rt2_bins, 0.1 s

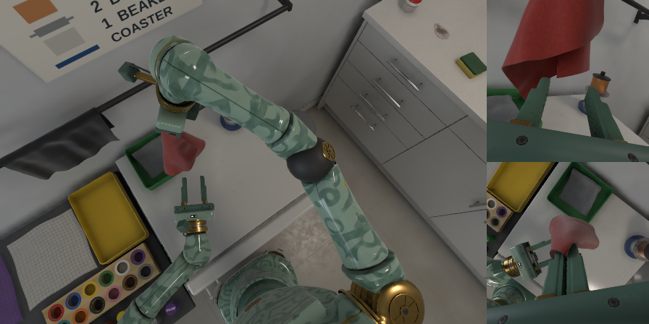R 606 -88 1280, 22 26 -94, 76 -65 0, 2. L 542 -57 1035, 87 -50 7, -50 -87 1, 43. Base. Camera 307 -72 1795, 25 -18 -95, -58 -82 0

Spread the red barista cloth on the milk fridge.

0 128 128 128 128 128 128 254 134 126 128 128 127 125 155 128 128 128
